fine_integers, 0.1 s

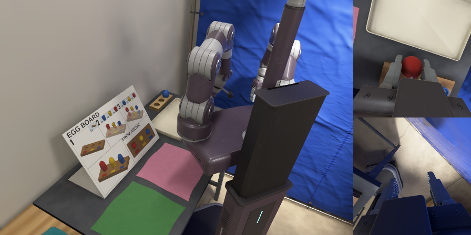R 408 -433 70, -1 1 -100, 1 -100 -1, 62. L 345 -15 141, 25 24 -94, 73 -69 1, 41. Base. Camera -586 575 864, 73 -35 -59, -40 -92 5
40829,-43334,6964,-31359,-125,117,6241,34457,-1487,14071,-27278,-11798,-4966,4067,0,0,0

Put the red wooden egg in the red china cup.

40827,-43322,6970,-31366,-125,98,6241,30387,-2862,14103,-26023,-13907,-4619,3467,-5,-1,-2
